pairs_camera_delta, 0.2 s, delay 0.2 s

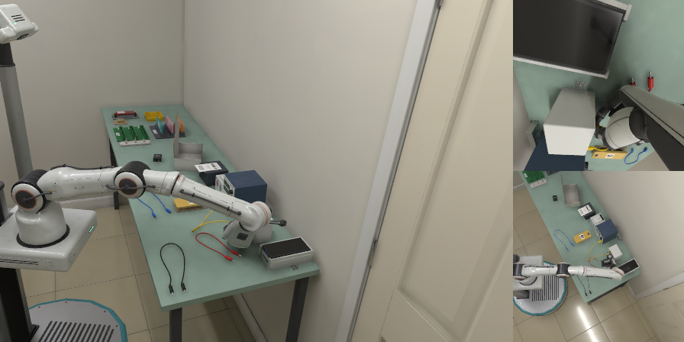R -55 206 1615, -10 -27 96, -34 91 23, 0, tips 16 67 173, 27 92 179, 9 65 89, -14 61 80, -31 55 76. Base. Camera 962, 9 -89 -44

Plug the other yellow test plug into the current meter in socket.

position x=-2 y=+1 z=-1 rotation rx=+0.7 ry=+1.0 rz=-2.0 grip=+4 thumb thumb_x=+2 thumb_y=-17 thumb_z=+2 index index_x=-2 index_y=+7 index_z=+0 middle middle_x=+0 middle_y=-2 middle_z=+6 ring ring_x=+0 ring_y=-2 ring_z=+3 little little_x=+1 little_y=+0 little_z=+2
